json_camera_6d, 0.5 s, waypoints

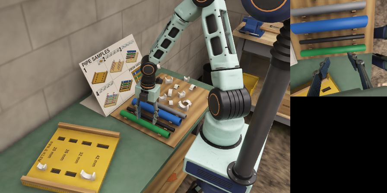R 6 97 1270, -3 80 61, 90 28 -32, 68. Base. Camera 943, 2 -79 -61
{"arm": {"position": [0.006, 0.097, 1.270], "rotation": [0.428, -0.537, 0.727, 0.903, 0.281, -0.325], "gripper": 0.068}, "base": [0.000, 0.000, 0.000]}

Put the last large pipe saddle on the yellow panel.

{"arm": {"position": [0.156, 0.024, 1.376], "rotation": [0.538, -0.509, 0.671, 0.843, 0.342, -0.416], "gripper": 0.068}, "base": [0.000, 0.000, 0.000]}
